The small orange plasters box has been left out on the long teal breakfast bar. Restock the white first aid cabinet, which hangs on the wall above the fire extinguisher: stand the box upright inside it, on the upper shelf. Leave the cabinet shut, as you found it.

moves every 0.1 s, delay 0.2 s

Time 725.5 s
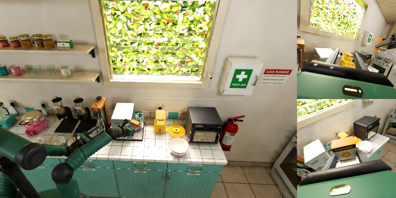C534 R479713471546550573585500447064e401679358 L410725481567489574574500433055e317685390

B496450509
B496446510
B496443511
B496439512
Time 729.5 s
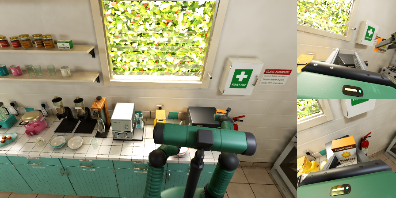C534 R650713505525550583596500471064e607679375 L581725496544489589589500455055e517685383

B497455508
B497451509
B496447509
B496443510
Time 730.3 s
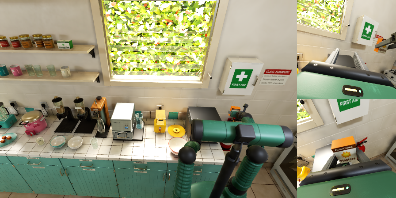C534 R684713517521550584597500476064e644679384 L615725504540489591592500460055e554685388

B495429512
B495428512
B495428513
B495427513
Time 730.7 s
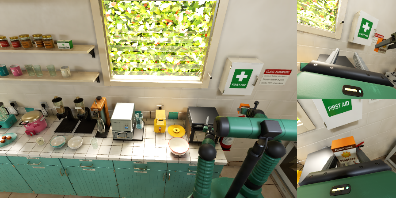C534 R708713526518550585598500480064e672679392 L640725511537489592593500463055e582685392

B495426513
B495426512
B496427512
B496429512
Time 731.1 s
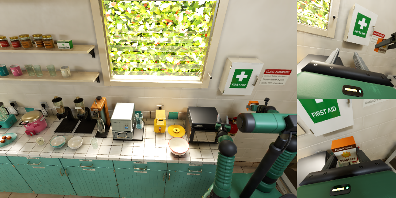C534 R736714539514550585599500484064e710679405 L669725521532489594595500467055e620685401

B495430512
B495431512
B495434512
B496437511
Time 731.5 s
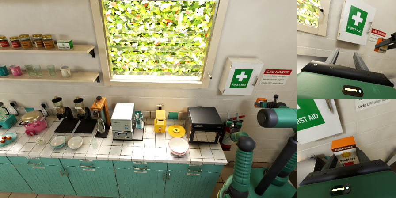C534 R760714551510550586599500488064e738679415 L693725531529489595596500471055e648685408

B496439510
B496442510
B496446510
B497450509
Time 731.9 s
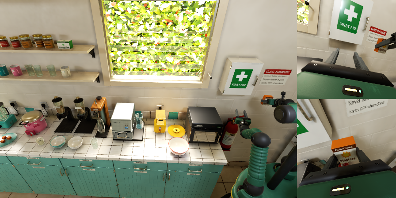C534 R778714561508550586600500491064e757679423 L711725539526489596596500474055e667685414

B497454508
B497459507
B497464506
B498469505
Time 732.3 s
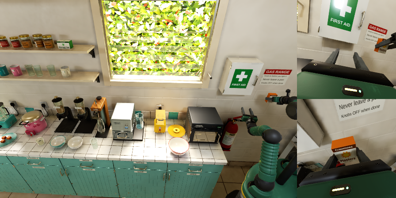C534 R794714570506550586600500493064e777679432 L728725546524489597597500476055e688685420

B498474504
B498479504
B498484503
B499489502
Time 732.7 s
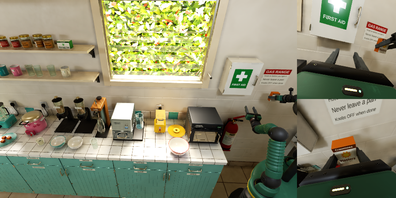C534 R803714576504550586600500495064e789679438 L738725551522489597597500478055e700685425

hold
hold
hold
hold
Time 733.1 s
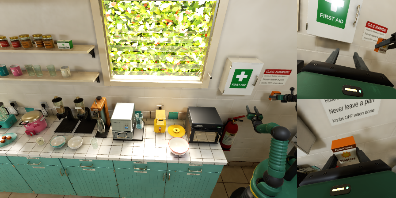C534 R806714578504550586600500495064e794679440 L741725552522489597598500478055e705685426

hold
hold
hold
hold
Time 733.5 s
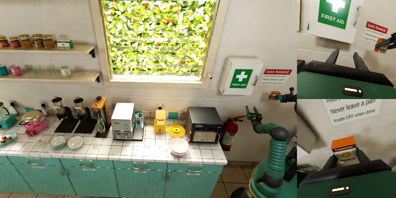C534 R805713577504550586600500495064e794679440 L740725552522489597598500478055e705685426

hold
hold
R499497498 L499497498
R499494498e500496501 L499494498e500496501
R500489498e500490501 L500489498e500490501
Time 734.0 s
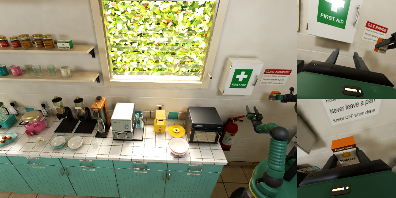C534 R805714577504550586600500495064e794679440 L740725552522489597598500478055e705685426

R500482498e500484501 L500483498e500484501
R499477498e500480501 L500478498e500480500
R499472498e500478501 L499472498e500478498
R499471498e500478501 L499471498e500477497
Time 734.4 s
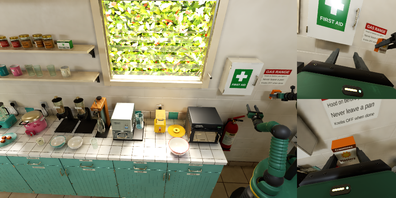C534 R805707578504550586600500495064e794673440 L740719552522489597598500478055e705679426

R499474497e500479501 L499474498e500478499
R499477498e500479501 L499477498e500479501
R500477498e500479501 L499478498e500479501
R500477498e500479501 L499477498e500479501
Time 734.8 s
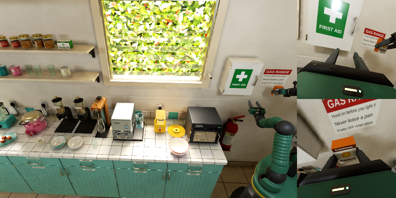C534 R805697577504550586600500495064e794663440 L740708552522489597598500478055e705669425

R499478498e500479501 L500478498e500480502
R499478498e500479501 L500478498e500480502
R499477498e500479501 L499478498e500480501
R500477498e500479501 L499478498e500479501
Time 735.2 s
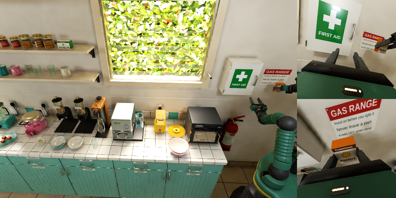C534 R805689577504550586600500495064e794657440 L740700552522489597598500478055e705662425

R500477498e500479501 L499477498e500479501
R499478498e500479501 L500478498e500479501
R499478498e500479501 L500478498e500479501
R499477498e500479501 L499478498e500479501
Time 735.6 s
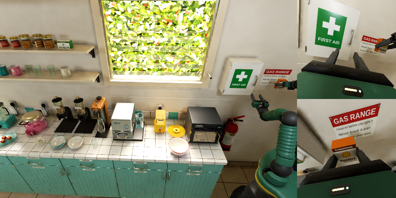C534 R805679578504550586600500495064e794645440 L740690552522489597598500478055e705651425

R499478498e500479501 L499478498e500479501
R499481497e500479501 L499481498e500480503
R500487497e500483501 L500487498e499485504
R500493498
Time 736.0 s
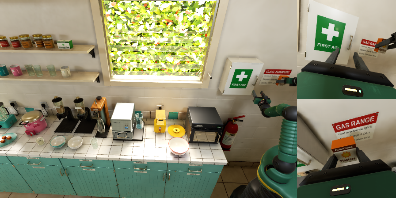C534 R805671577504550586600500495064e794636440 L740682552522489597598500478055e705642426

L499498498
hold
hold
hold
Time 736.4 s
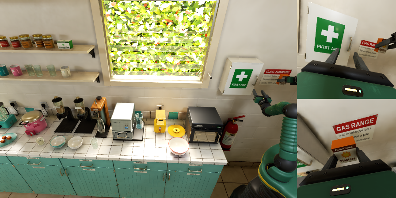C534 R805670578504550586600500495064e794634440 L740681552522489597598500478055e705641426

L502497502
L505496508500500500497
L509495518
L512493526
L516493533
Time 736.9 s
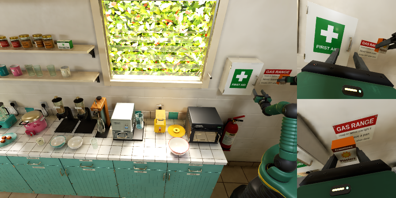C534 R805669577504550586600500495064e794634440 L742680555522489597598500478052e705642430

L517493536500500500494
L516493534
L513493531500501500495
L510493526
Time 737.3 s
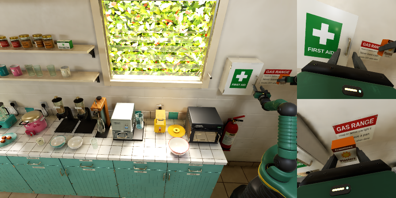C534 R805669578504550586600500495064e794634440 L748678568522490597598500478046e707647438

L506494523500500500496
L505495519
L504495516
L502496511e498511512
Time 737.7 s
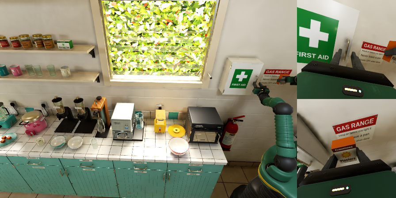C534 R805669578504550586600500495064e794634440 L752677581522490597598500478037e709654447

L501497506e496508509
hold
hold
R499498497
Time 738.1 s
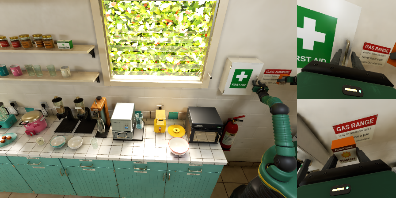C534 R805669578504550586600500495064e794634440 L754676587522490597598500478037e709658452

L500497497501500500463
L500498498
hold
hold
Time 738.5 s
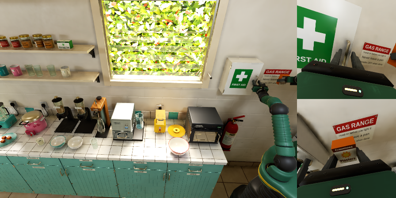C534 R805669577504550586600500495064e794634440 L754676587522489597598500478022e709658452

hold
L500498498
hold
hold
hold
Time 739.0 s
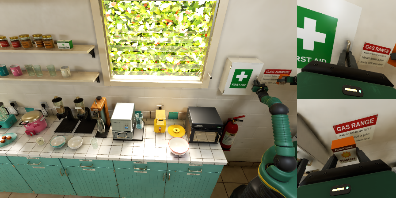C534 R805669577504550586600500495064e794634440 L753676587522489597598500478010e709659452

L499498494
L498498490
L495498480
L491498467
L485498454
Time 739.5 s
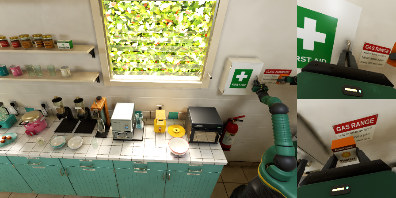C534 R806670579504550586600500495064e794634440 L753676587522489597598500478010e709658451

L480498450
L475498452
R498499500 L471498455
R496498500 L467498458
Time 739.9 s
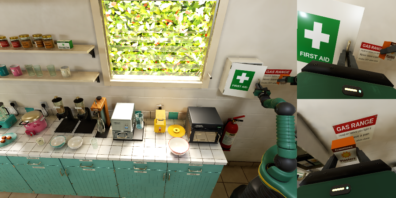C534 R805669577504550587600500495064e794634440 L747676569523489597597500477010e705648440

R493496498 L462497459
R486494496500501500500 L457497462
R480492495 L453497465
R474490495501502500500 L450497470
